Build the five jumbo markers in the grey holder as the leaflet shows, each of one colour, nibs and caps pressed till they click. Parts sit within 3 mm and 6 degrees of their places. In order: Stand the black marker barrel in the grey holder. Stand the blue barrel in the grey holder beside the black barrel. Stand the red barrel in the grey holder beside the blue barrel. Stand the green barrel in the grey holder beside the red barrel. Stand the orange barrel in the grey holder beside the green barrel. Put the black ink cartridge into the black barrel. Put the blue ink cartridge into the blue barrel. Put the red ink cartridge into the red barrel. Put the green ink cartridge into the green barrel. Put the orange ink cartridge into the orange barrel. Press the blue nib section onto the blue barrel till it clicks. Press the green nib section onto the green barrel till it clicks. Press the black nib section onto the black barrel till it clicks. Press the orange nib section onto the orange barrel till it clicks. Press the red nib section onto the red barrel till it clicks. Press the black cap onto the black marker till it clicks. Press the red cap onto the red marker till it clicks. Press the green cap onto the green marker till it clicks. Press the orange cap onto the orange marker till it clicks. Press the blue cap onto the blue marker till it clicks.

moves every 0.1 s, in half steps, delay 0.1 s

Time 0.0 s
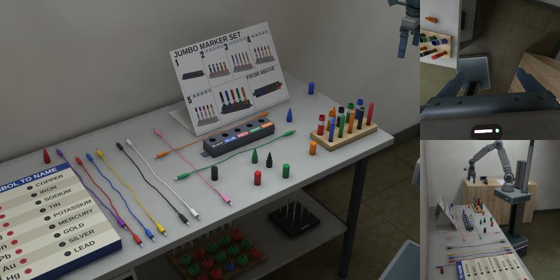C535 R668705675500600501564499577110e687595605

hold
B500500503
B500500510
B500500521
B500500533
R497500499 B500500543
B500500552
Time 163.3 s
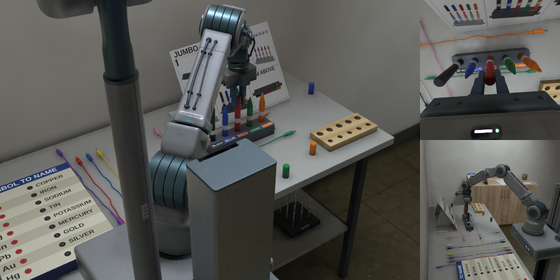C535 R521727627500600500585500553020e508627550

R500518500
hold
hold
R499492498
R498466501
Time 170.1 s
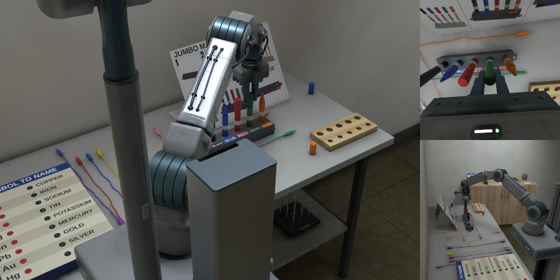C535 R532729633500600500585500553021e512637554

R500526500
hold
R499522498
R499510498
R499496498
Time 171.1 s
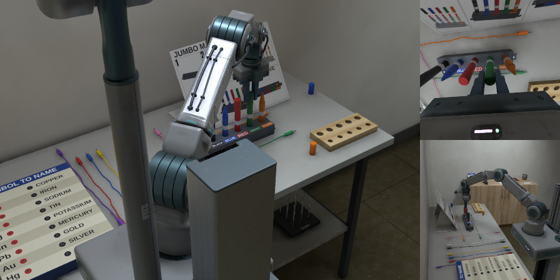C535 R532727633500600500585500553020e512636554

hold
R500510500
R500520500500500500516
R500518500
hold
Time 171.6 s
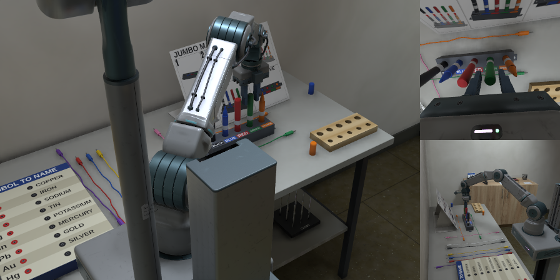C535 R532729633500600499585500553036e512637554

hold
R499496498
R500474500
R500448500e505480487
R500424500
R502418499
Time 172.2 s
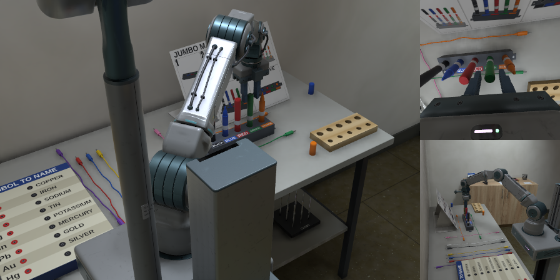C535 R532725633500600500585500553036e512635553

R500424500
R498440501
R500466500
R500488500
hold
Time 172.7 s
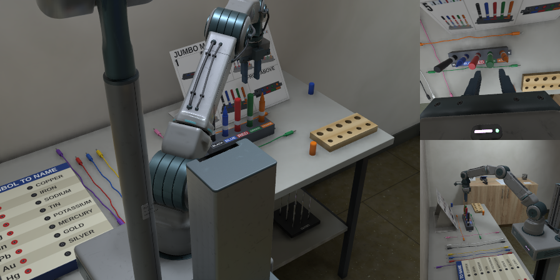C535 R532708633500600500585500553036e511629550

hold
B500500501
B498500505
B496500510
B494500517
B492500523
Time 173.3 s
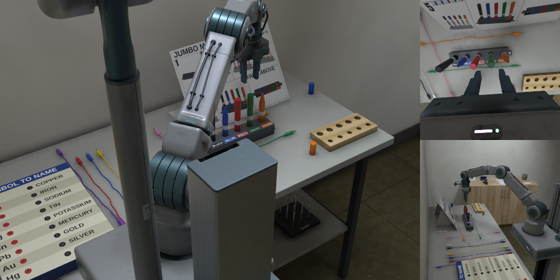C535 R530708633500600500584500554036e511630550

R498500501 B489500528
B487500533
B485499538
B483499544
R497500499 B481499548
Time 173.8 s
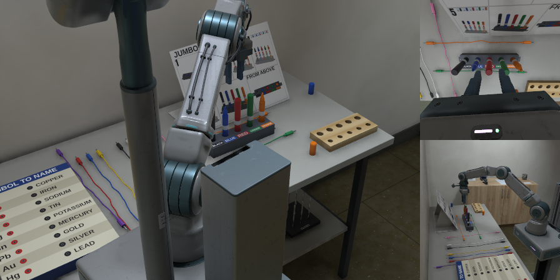C535 R517708632500600500578500562036e505630547

B479499552
B477499557
B476499562
B474498566
R498500501 B473498570
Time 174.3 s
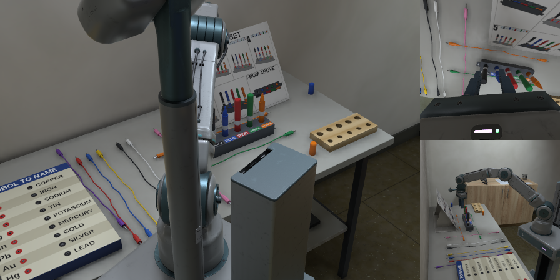C535 R491708626500600500565500576036e496629540

B471498574
B470498576
R500500500500498500500 B469498579
B468497583
B466497585
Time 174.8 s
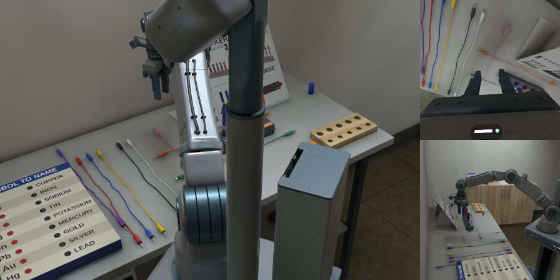C535 R459708610500600500543500590036e486630528

B465497587
B465497587
R500500500 B465497590
B464497591
B464496592
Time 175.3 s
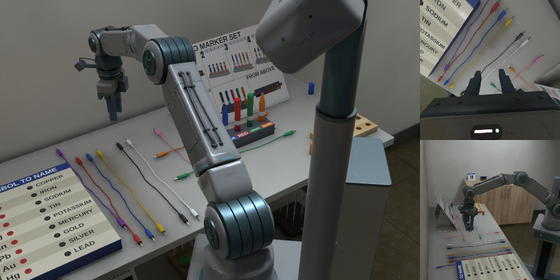C535 R427708581500600500513500599036e478630512

B464496593
B464496592
B464496589
B464497589
B464496590
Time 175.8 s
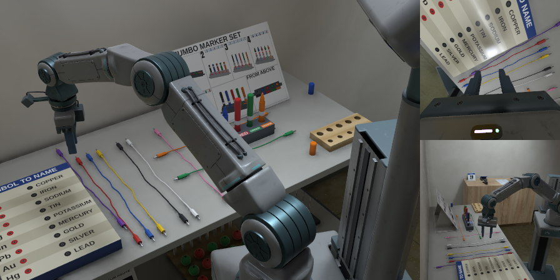C535 R406708541500600500480500598036e476630492

B465497589
B465496588
B466497584
B467497583
B469497579
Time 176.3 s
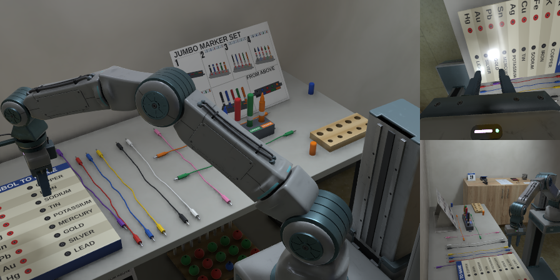C535 R399708498500600500450500587036e481630474

R500500500 B470497577
B471497574
B472497570
B474497566
B475498561
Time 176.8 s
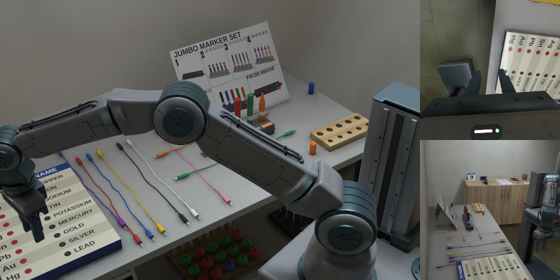C535 R403708460500600500429500570036e489630459

B477498557
R499500503 B479498553
B481498549
B482498543
B484498538
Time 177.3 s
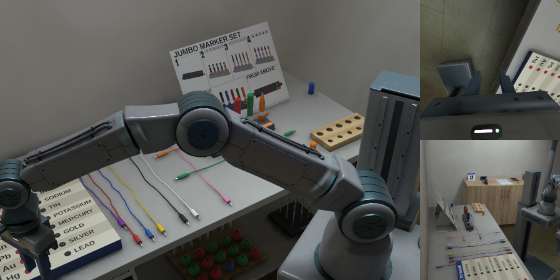C535 R413708434500600500416500554036e497630450

R501500502 B486498533
B489499528
B491499524
R498498501500502500500 B493499519
B495499515
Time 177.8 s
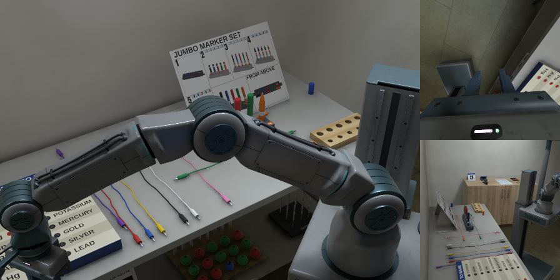C535 R422708421500600500410500544036e503630447

R499500503 B497499508
B498499503
B494499497
B485499490
B475499479
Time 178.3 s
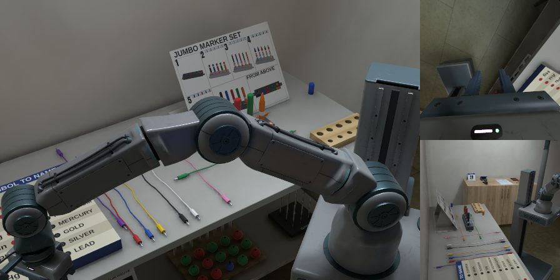C535 R423708419500600501409500542036e505630447

B465500465
R500498504 B457501452
B449503444
R501498506 B442504440
B436505437
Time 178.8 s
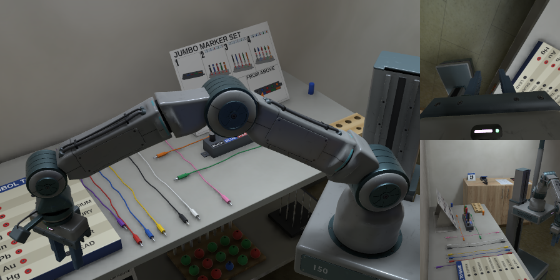C535 R427708455500600501414500551036e512630479

B431505437
B428506436
B425506435
B424507436
B424507439
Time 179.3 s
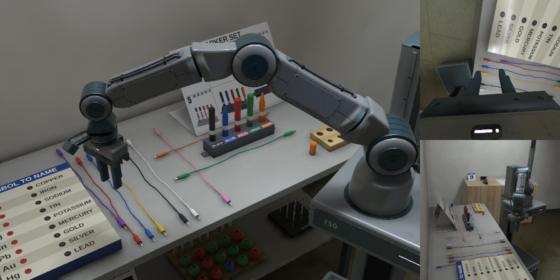C535 R440708514500600500425500566036e526630517

B426506441
B430506447
B434505451
R499500498 B439505455
B445504462
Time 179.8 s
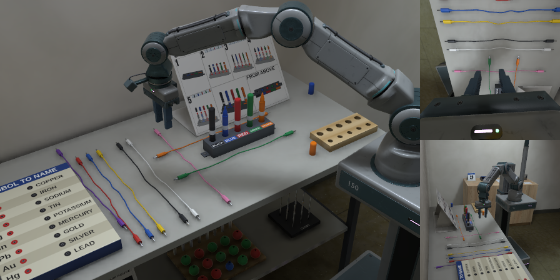C535 R471708581500600500442500581036e558630569

R500500496 B453504467
B462503475
B471503481
R498500496 B480502490
B489502497
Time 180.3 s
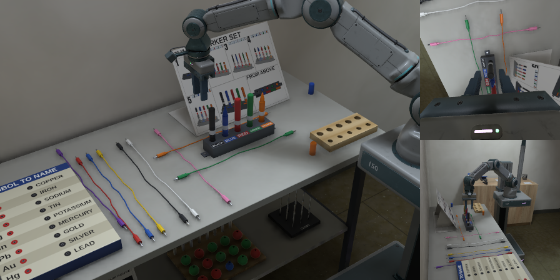C535 R492708611500600500451500587036e574629586

hold
hold
hold
R501500502
hold
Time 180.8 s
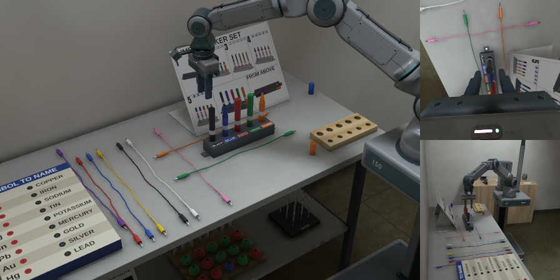C535 R494708612500600500451500587036e576629587

hold
hold
hold
hold
hold
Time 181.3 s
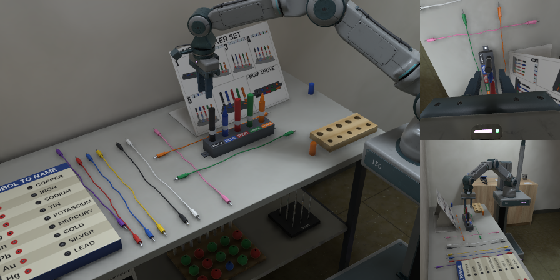C535 R494708613500600500452500587036e576630588

R532514498 B500500500
R568530495
R596540493
R602542492
R604546492
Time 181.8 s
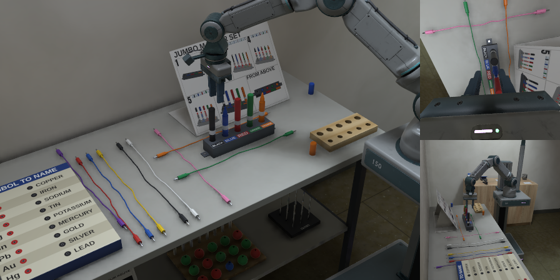C535 R505713612500600500452500587036e583621588

R606546491
R609546492
R607546492
R607546492
R606546491
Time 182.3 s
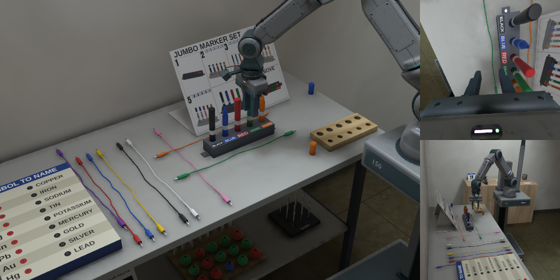C535 R532725609500600500452500587036e596610587

R606546491
R604546492
R605546493
R605546493
R604546492
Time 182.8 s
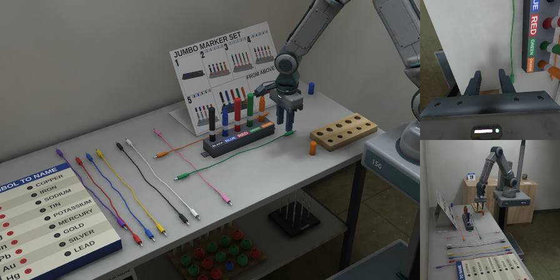C535 R558737607500600500451500587036e603605588

R597542490
R576534493
R553522495
R528512498500500500500
hold
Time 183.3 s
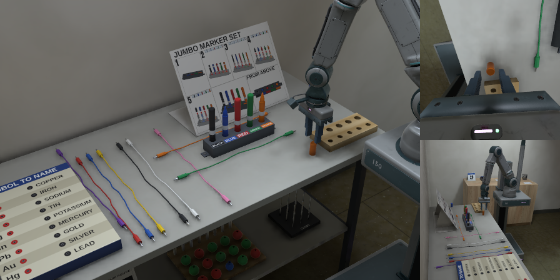C535 R580747605500600500451500587036e606605591

hold
hold
hold
R495506504
R493516508
R494538507
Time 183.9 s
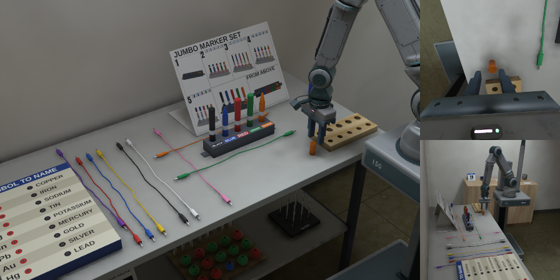C535 R581748605500600500451500587036e606605591

R499554503
R500548500
R500532500
R500514500
hold
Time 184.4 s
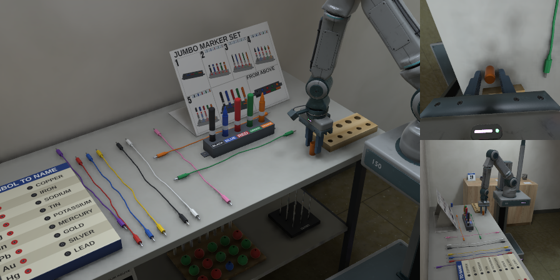C535 R580758606500600500451500587036e597613596

hold
R502500499500500500464
hold
R500500500
hold
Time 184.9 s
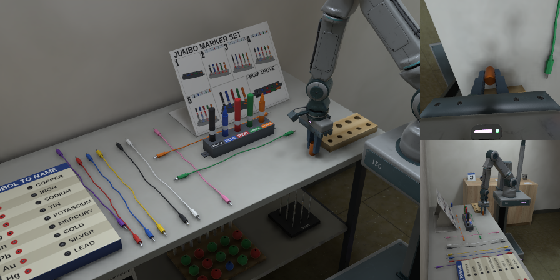C535 R580758606500600500451500587020e597614596

hold
hold
R498470501
R495438504500502500500
R482412517500508500500
R464408532500514500500
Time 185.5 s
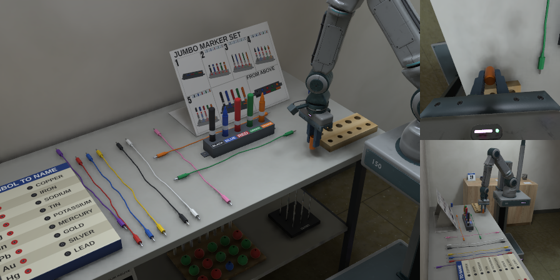C535 R579750606500600500452500588020e602609594

R443416548500520500500
R430428559500522500500
R423438567498526501500
R420444570498526501500
R422446569500528500500
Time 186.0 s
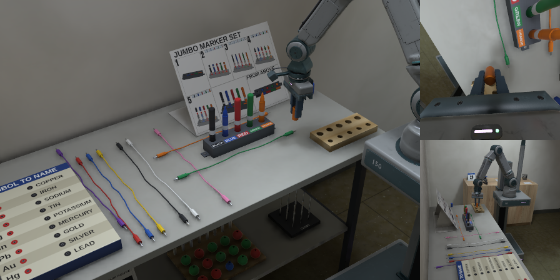C535 R564731620500600500470500595020e611603590

R421448567502528499500
R423448567500526500500
R427452562500524500500
R444470550500520500500
R461488531501514502500
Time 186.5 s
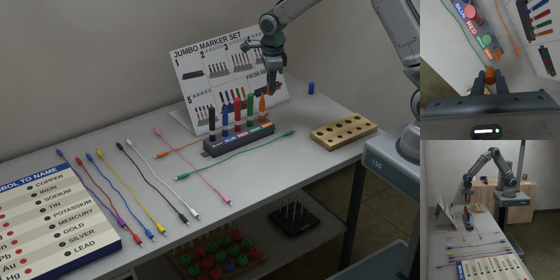C535 R546718637500600500492500600020e604608594

R481500516
hold
hold
hold
R496504502
R493510503
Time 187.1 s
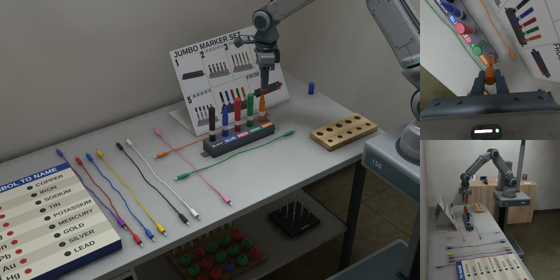C535 R542717640500600500496500600020e601611596

R493516503
R496522502e494510511
R500530500e493512514
R502536499e491514513
R500534500e489514510
